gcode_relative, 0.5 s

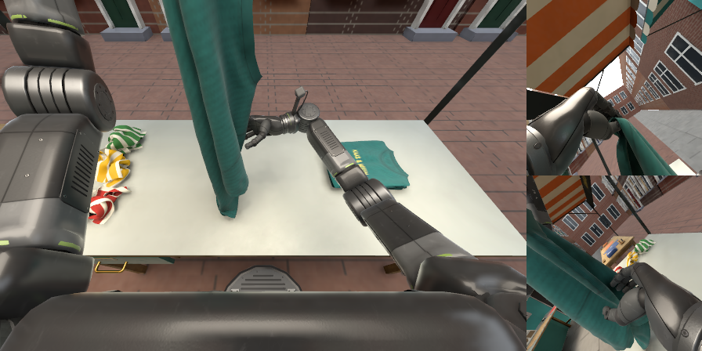R 453 64 1105, -78 61 -14, 62 78 0, 42, tips 15 19 124, 21 76 125, 4 75 125, -12 76 122, -28 78 109. L 432 104 1551, -23 -85 -47, 13 45 -88, 0, tips 15 -38 125, 22 -51 126, 3 -50 125, -12 -47 122, -28 -49 109. Base. Head 0 54. Camera 67 1 1464, 59 0 -81, 0 -100 0

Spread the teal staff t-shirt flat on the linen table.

T1 G91 G1 X0.3 Y-0.3 Z0.8 A0.0 B0.0 C0.0 S31.5
T1 M100 (thumb) -0.1 4.5 0.0
T1 M100 (index) 0.0 -6.3 0.0
T1 M100 (middle) 0.0 -6.2 0.0
T1 M100 (ring) 0.0 -6.1 0.0
T1 M100 (little) 0.1 -5.5 0.0
